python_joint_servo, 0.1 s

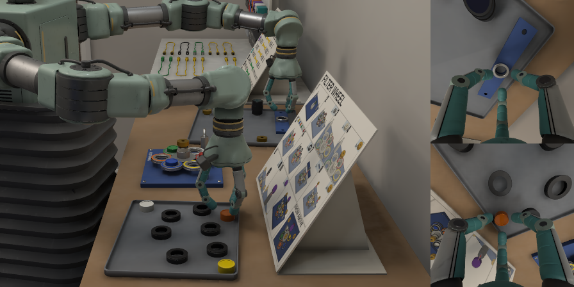R joints 88 39 -93 84 -123 103 64, 564 -246 40, 0 0 -100, -63 78 0, 38, tips 0 -27 147, 23 13 147, -24 13 146. L joints 93 40 -103 49 -112 100 44, 622 422 58, 0 0 -100, 40 92 0, 37, tips 0 27 147, 23 -13 146, -22 -13 146. Torso joints 338. Base. Camera 753 -1381 573, -17 93 -33, 98 19 1
right.servo_j([1.541, 0.678, -1.630, 1.471, -2.153, 1.799, 1.122])
right.gripper.move(0.038)
right.move_thumb(0.000, -0.027, 0.147)
right.move_index(0.023, 0.013, 0.147)
right.move_middle(-0.024, 0.013, 0.146)
left.servo_j([1.631, 0.707, -1.795, 0.861, -1.954, 1.747, 0.763])
left.gripper.move(0.037)
left.move_thumb(0.000, 0.027, 0.147)
left.move_index(0.023, -0.013, 0.146)
left.move_middle(-0.022, -0.013, 0.146)
torso.move(0.338)
base.move(0.000, 0.000, 0.000)

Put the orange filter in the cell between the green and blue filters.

right.servo_j([1.520, 0.676, -1.628, 1.466, -2.160, 1.779, 1.131])
right.move_thumb(0.000, -0.028, 0.147)
right.move_index(0.024, 0.014, 0.147)
right.move_middle(-0.023, 0.013, 0.146)
left.move_index(0.022, -0.014, 0.146)
